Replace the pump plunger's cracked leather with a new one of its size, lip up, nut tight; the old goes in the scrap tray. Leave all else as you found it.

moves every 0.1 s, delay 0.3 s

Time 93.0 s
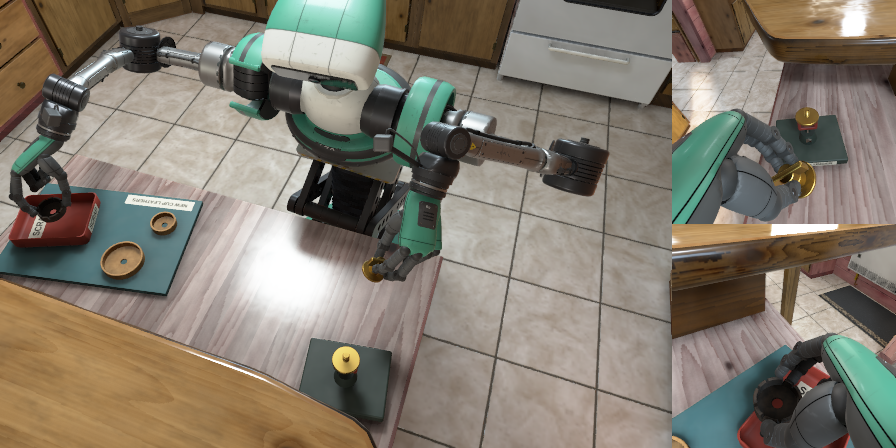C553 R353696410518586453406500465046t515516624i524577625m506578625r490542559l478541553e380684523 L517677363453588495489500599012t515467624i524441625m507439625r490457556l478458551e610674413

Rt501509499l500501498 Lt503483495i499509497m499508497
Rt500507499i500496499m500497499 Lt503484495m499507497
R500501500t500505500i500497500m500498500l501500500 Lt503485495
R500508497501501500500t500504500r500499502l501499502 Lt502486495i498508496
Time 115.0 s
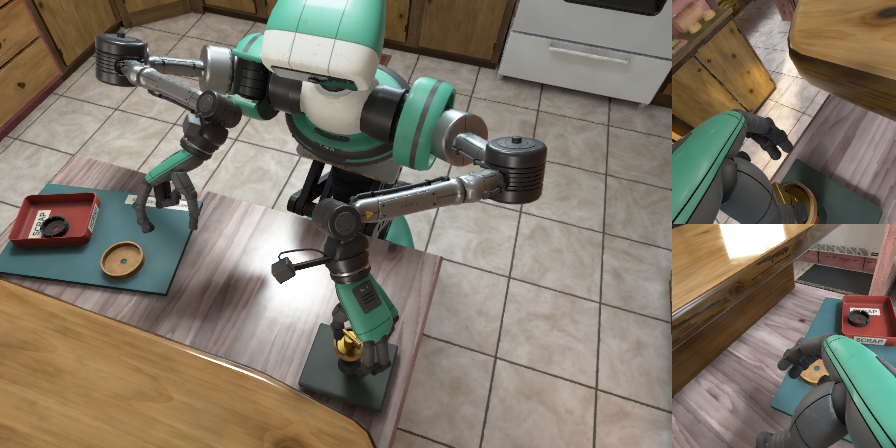C553 R424681386504574433400506500067t515506624i524588625m506587625r490540566l479539560e387658475 L504685328484598487437500577052t512488624i524421626m506421625r490460566l478461559e571653392

L503500505497484505500t501500500
L503499506497483505500t502500500
L503499506496483505500t503499500
L503499506496483505500t503499500
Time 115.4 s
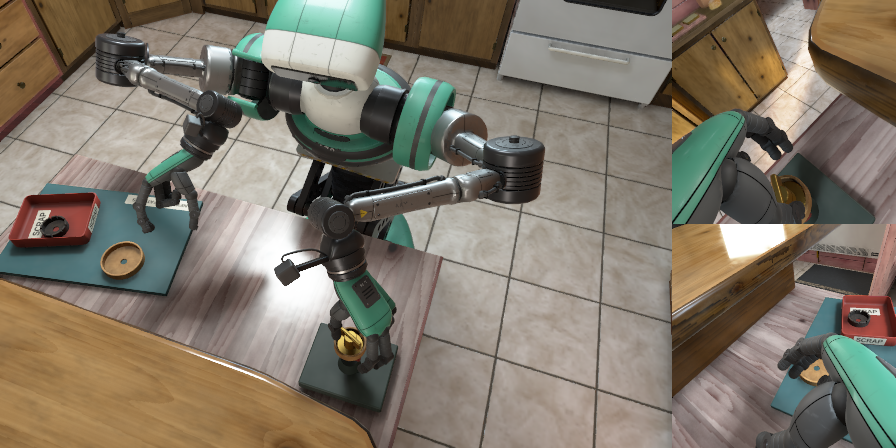C553 R424681386504574433400506500067t515506624i524588625m506587625r490540566l479539560e387658475 L504686329480596480423497564051t511486624i524421626m506421625r490460566l478461559e570652392

L502500506496484504500
L501500506496484504500e493501497
L501500506496483504500e494502497
L501499506495483503500
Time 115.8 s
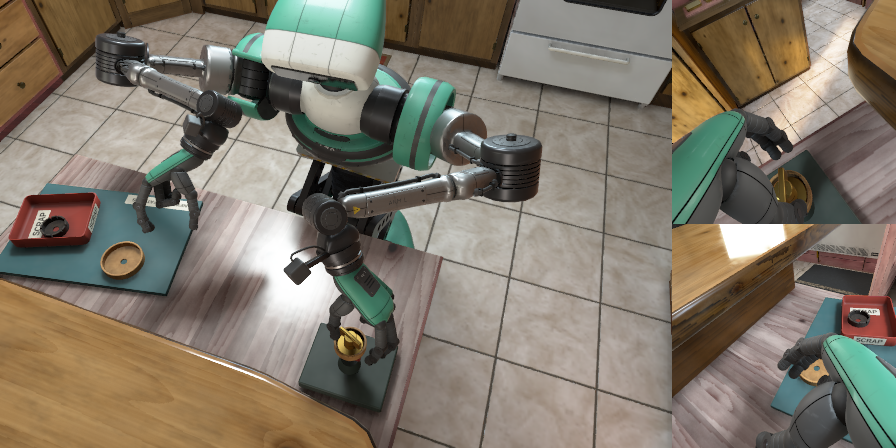C553 R424681386504574433400506500067t515506624i524588625m506587625r490540566l479539560e387658475 L505686331479593470410494544050t514486624i524421626m506421625r490460566l478461559e569651392

L501499507495484503500
L500500507495484503500
L500500506495486502500
L500500504496489501500
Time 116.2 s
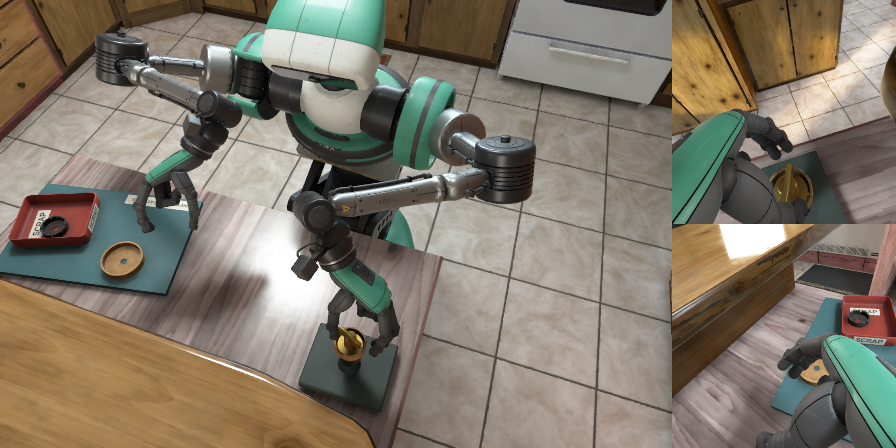C553 R424681386504574433400506500067t515506624i524588625m506587625r490540566l479539560e387658475 L506686333483590459403491522050t515486624i524421626m506421625r490460566l478461559e566652391

L500499502498493501500
L500499501
hold
L500500501
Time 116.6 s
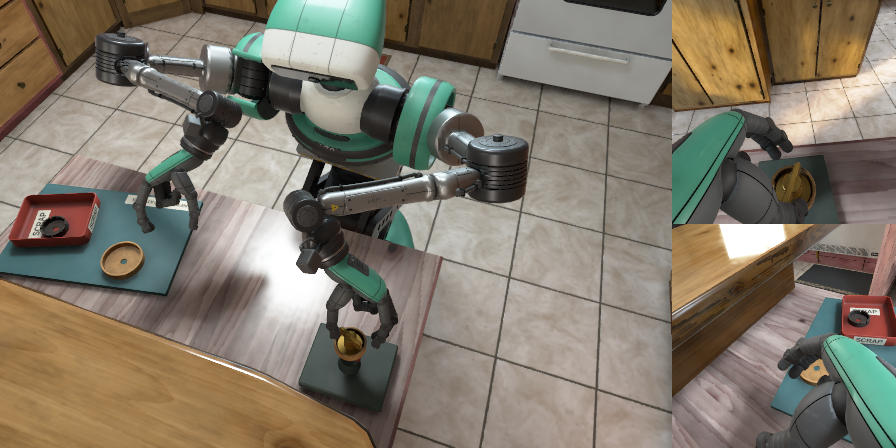C553 R424681386504574433400506500067t515506624i524588625m506587625r490540566l479539560e387658475 L506686335488587452401489506050t515486624i524421626m506421625r490460566l478461559e563651391

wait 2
L499499502500501500500t500496500i499505499m500504500
L497499503501502499500t500490500i499511499m500510500
L495499503502505498500t501497500i499502500m500501500e498494503
L495500501503507498500t501490499i500504500m500504499r500500499l501500499e497492504
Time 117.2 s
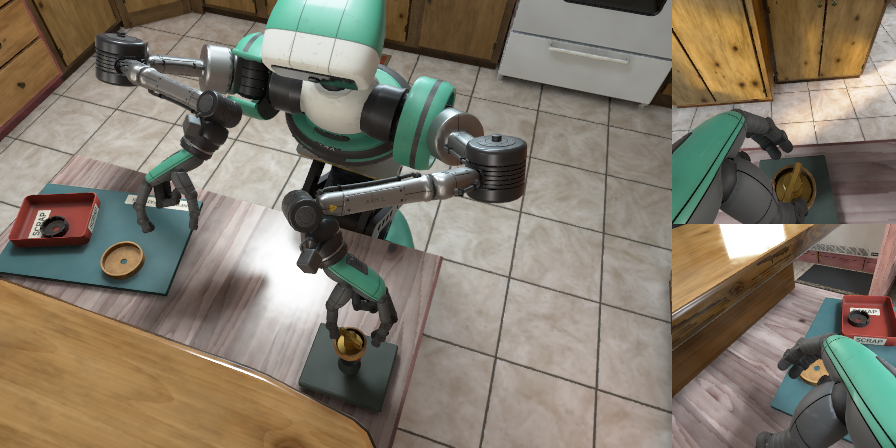C553 R424681386504574433400506500067t515506624i524588625m506587625r490540566l479539560e387658475 L505686335487587452401489506048t515485624i524422625m506421625r490460566l478461559e563651391

L497500501504510497500t501482497i499507499m500507498r500500497l501500497
L499500500504512496500t502478495i499512498m499511497
L501500499504514495500t501482495i499509498r500500497
L502500499504516495500t500482495i499513497m500507499r500500497l500500498
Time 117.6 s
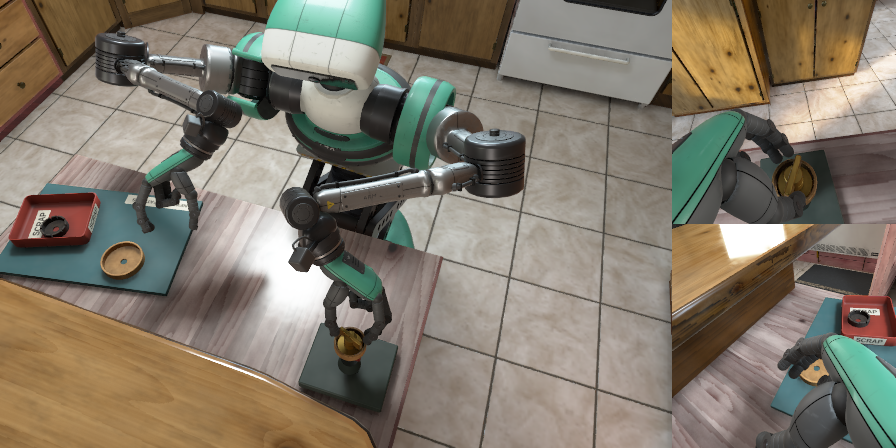C553 R424681386504574433400506500067t515506624i524588625m506587625r490540566l479539560e387658475 L503686336486589457402492515030t516475624i523430625m506429624r490460564l479461558e562649392

L502500499505517494500t499484496l500500498
L502500499505517494500t499485496r500500497l500499498
L503500499505517496500t498489497i500511498m500500501r500500497l501499498
L503501498504517497500t497493498i500509498m500497501l500499498
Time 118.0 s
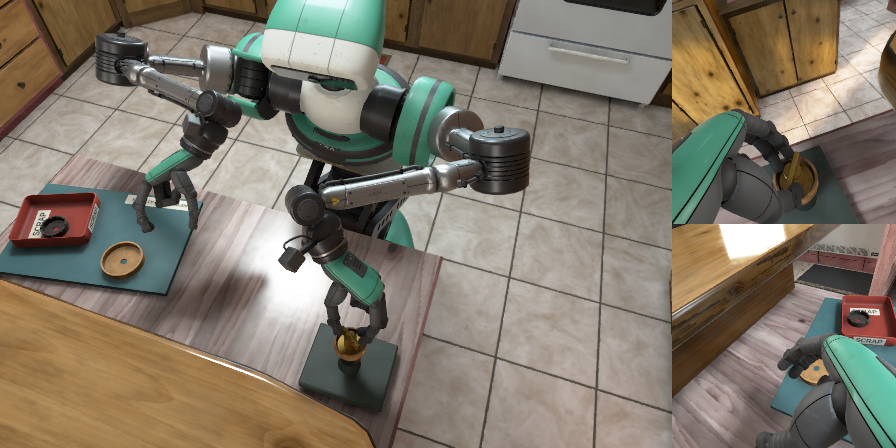C553 R424681386504574433400506500067t515506624i524588625m506587625r490540566l479539560e387658475 L503686336485593465406498535022t517471623i523429625m506439622r490460561l479460555e565648393

L502501498503511498500t496496499i500507499m500496501r500499498l500499498
L501501499t495497499i500506499m500496501
Lt496496499i501505499m500497501r499498500
Lt496497499i501504499m500497501l500500501
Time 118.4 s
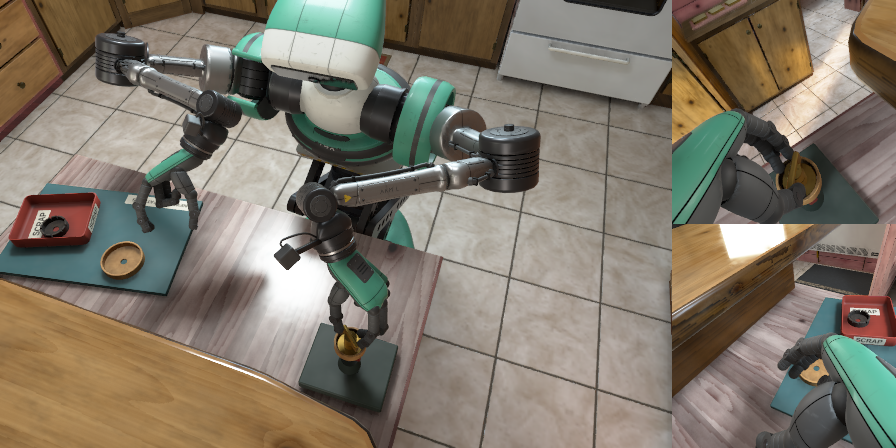C553 R424680386504574433400506500067t515506624i524588625m506587625r490540566l479539560e387658475 L504685336484595474415500553025t519473624i523430625m506437623r490460558l479459552e569649394

L500501500500502500500i501504500r500500502l500501502
L500500499501506500500r500500502
L500500498503511499500t496492499i500506499m500501500
L499500498503512498500m500502500r500499499l501499499
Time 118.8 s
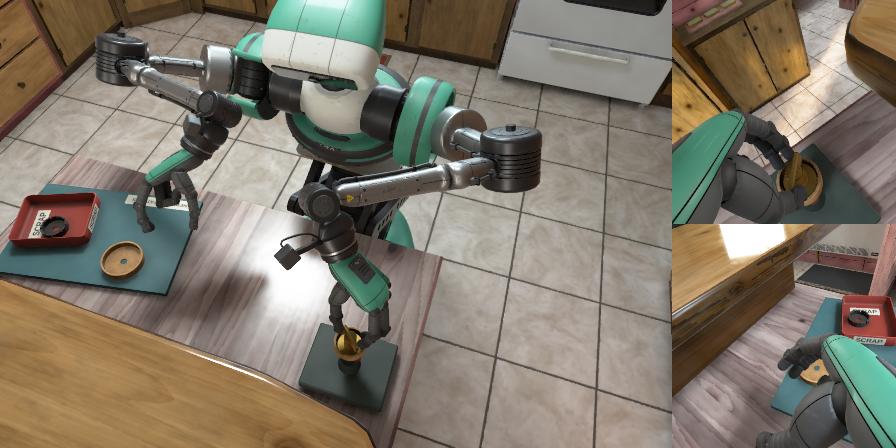C553 R424681386504574433400506500067t515506624i524588625m506587625r490540566l479539560e387658475 L504686336484595474416500554028t519474624i523430625m506433624r490458558l478459553e569649394

L499500498503511498500r500499498
Lt495492498i501505499l500499498
L499501499500504500500t494494499m500499500l500500499
Lt494496499i501504499m500498500r500501501l500501501
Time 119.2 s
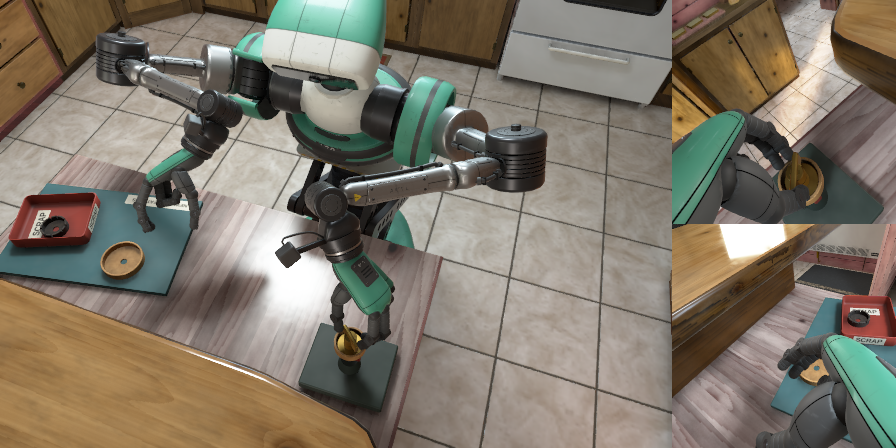C553 R424680386504574433400506500067t515506624i524588625m506587625r490540566l479539560e387658475 L505685336483597480423500564027t521475625i522430625m506435625r490458558l479459553e571649394

L499501500500502500500t494497499r500501502l501501502
Lt494498499m500498500r500501503l501501503
L499500500500500500500t495498499i501503500m500499500l500500502
L499499500498493502500t499499500i500501500m500501500r500500499l500500499
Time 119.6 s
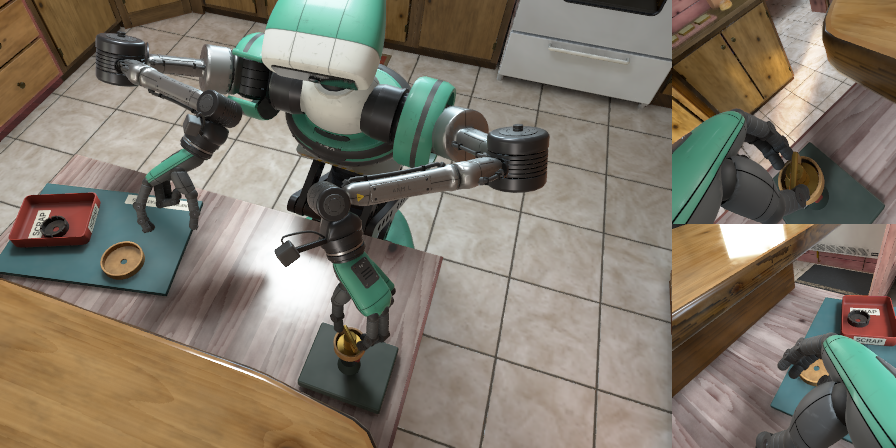C553 R424680386504574433400506500067t515506624i524588625m506587625r490540566l479539560e387658475 L504685336483597480425500566028t521475625i522430625m506433625r490458559l479459553e572649394

L498495500497487503500t500500501i500499500m500501500e490499497
L498484500497490502500t501501500i500498500m500499500
L501472501t501503500i500497500m500497500
L510466503499504501500t500505500i500496500m500495500r500500501l500500501
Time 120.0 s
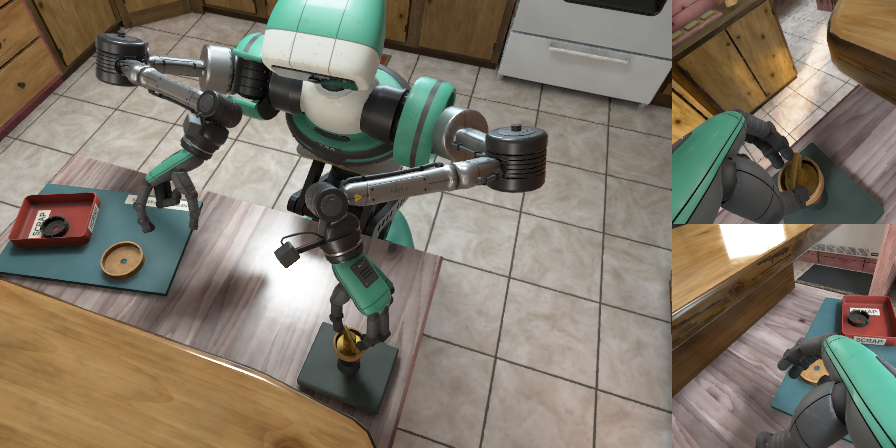C553 R424681386504574433400506500067t515506624i524588625m506587625r490540566l479539560e387658475 L504685335483596477419500559029t520475625i522430625m506433625r490459559l478460554e570649394

L519467504499509501500t497510500i501491500m500490501r500501503l500501502
L529475506499514501500t495513500i501487500m500486501r500502503l501502503
L535483508499518501500i501491500r500502503l501502503
L538488509499519502500t497506500m500493500r500500502
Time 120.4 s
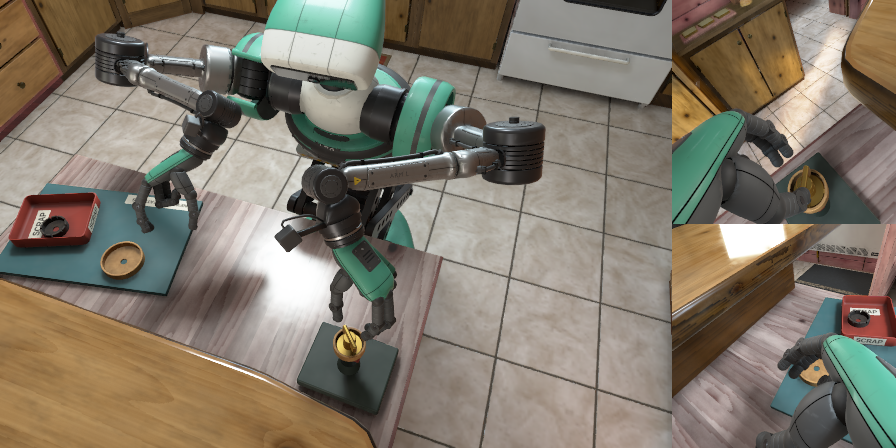C553 R424681386504574433400506500067t515506624i524588625m506587625r490540566l479539560e387658475 L507673336481595475421500561039t521480625i523424625m506427625r490459560l478460554e573646397

L537489508499519502500t498502500r500500502l500500502
L531490507499516501500r500500502
L524492506499513500500r500500502
L513496503500507500500l500499501
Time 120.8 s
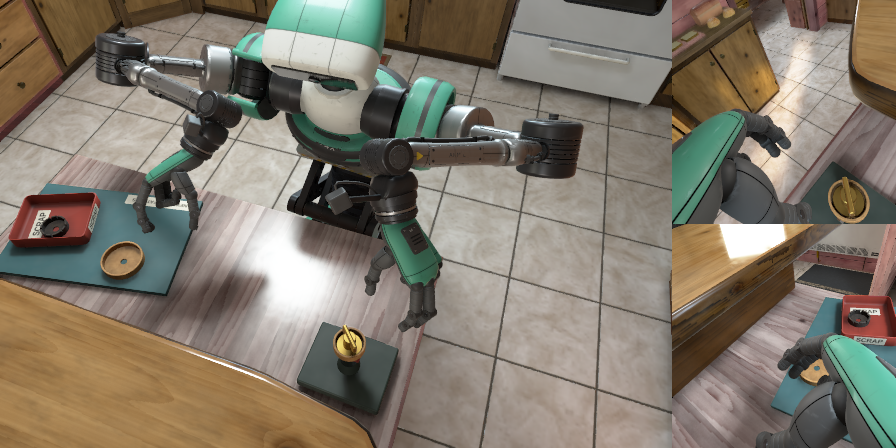C553 R424681386504574433400506500067t515506624i524588625m506587625r490540566l479539560e387658475 L522667339473594480439500579060t516491625i523416625m506416625r490460563l479462557e592652403

L505499501r500499501
Ll500499501
hold
hold
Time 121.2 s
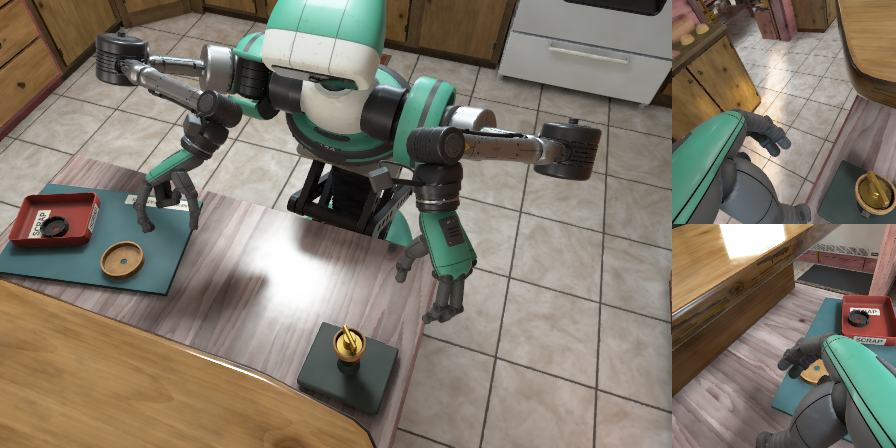C553 R424680386504574433400506500067t515506624i524588625m506587625r490540566l479539560e387658475 L528665341471594483449500586060t515491625i523416625m506416625r490460565l479461559e598657407

hold
hold
hold
hold
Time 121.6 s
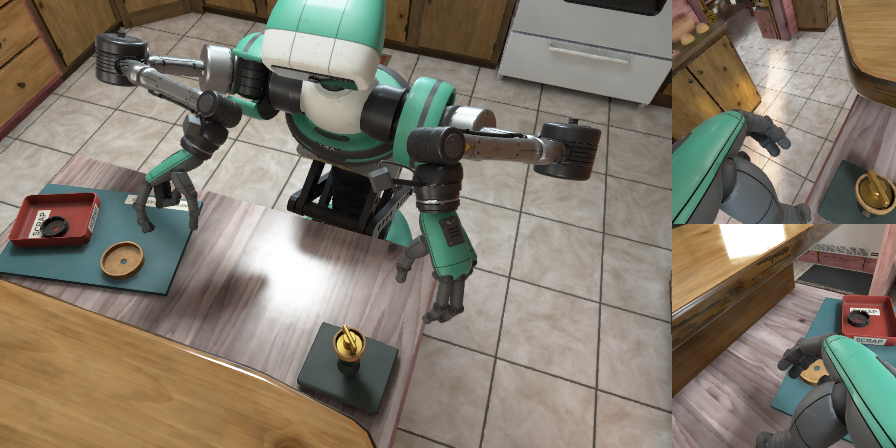C553 R424681386504574433400506500067t515506624i524588625m506587625r490540566l479539560e387658475 L528665341471594483448500586060t515491625i523416625m506416625r490460566l478461559e598657407

hold
hold
hold
hold
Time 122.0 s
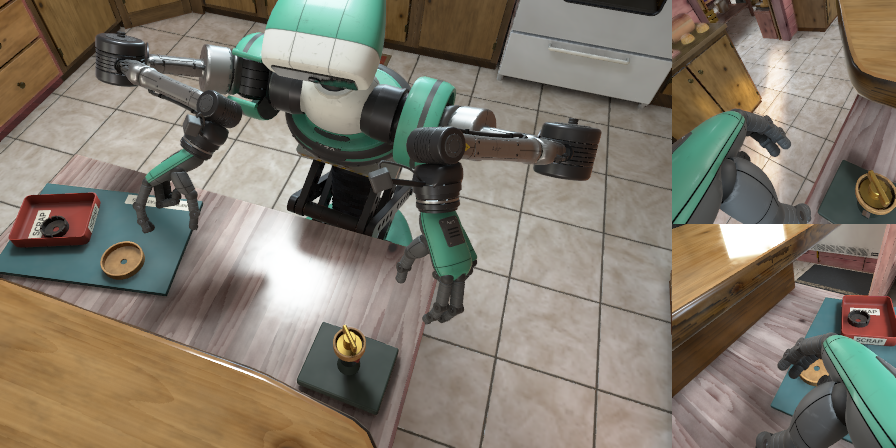C553 R424681386504574433400506500067t515506624i524588625m506587625r490540566l479539560e387658475 L528665341471594483448500586060t515491625i523416625m506416625r490460566l478461559e598657407

done
